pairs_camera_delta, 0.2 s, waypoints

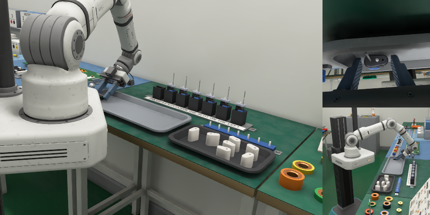R -238 -50 1260, -50 77 -39, 80 25 -55, 47. Base. Camera 1212, 7 -94 -33

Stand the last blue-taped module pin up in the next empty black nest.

position x=+0 y=+0 z=+0 grip=-16 | base forward=+0 left=+0 turn_left=+0.0
